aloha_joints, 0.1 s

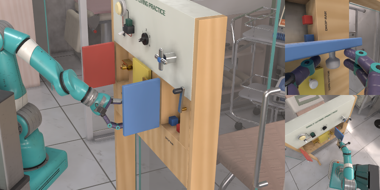R joints 87 -17 144 80 21 64, 145 -341 1045, 34 -73 -59, -44 43 -79, 34, tips 0 -25 122, 10 23 123, -10 23 123. Torso joints 504. Camera -1133 -883 1766, 85 32 -42, 35 -94 0
[1.527, -0.296, 2.512, 1.393, 0.362, 1.110, 0.32, 0.000, -0.025, 0.122, 0.010, 0.023, 0.123, -0.010, 0.023, 0.123, 0.504]

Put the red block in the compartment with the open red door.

[1.624, -0.344, 2.516, 1.209, 0.482, 1.101, 0.32, 0.000, -0.025, 0.122, 0.010, 0.023, 0.123, -0.010, 0.023, 0.124, 0.504]
